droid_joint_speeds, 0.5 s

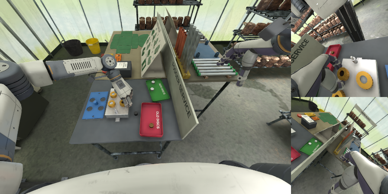R joints 98 89 -63 132 -92 89 -137, 399 -344 311, 0 0 -100, 100 0 0, 96, tips 15 -12 123, 21 106 124, 4 106 125, -13 107 122, -28 104 102. L joints 91 28 -106 84 131 -77 -99, 480 80 67, 0 -1 -100, 81 59 0, 43, tips 10 -19 124, 24 -77 125, 6 -77 125, -10 -40 66, -21 -39 60. Torso joints 629. Base. Head -6 52. Camera 125 -7 553, 61 -6 -79, -10 -99 0

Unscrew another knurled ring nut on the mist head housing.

[0.00, -0.01, 0.00, 0.00, 0.00, 0.00, 0.01, 0.00, 0.000, 0.000, 0.000, 0.000, 0.000, 0.000, 0.000, 0.000, 0.000, 0.000, 0.000, 0.000, 0.000, 0.000, 0.000, 0.00, 0.01, 0.00, 0.00, 0.00, -0.01, -0.01, 0.52, 0.010, -0.001, 0.000, 0.000, 0.000, 0.000, 0.000, 0.000, 0.000, 0.000, 0.000, 0.000, 0.000, 0.000, 0.000, 0.001, 0.000, 0.000, 0.000, 0.00, 0.00]
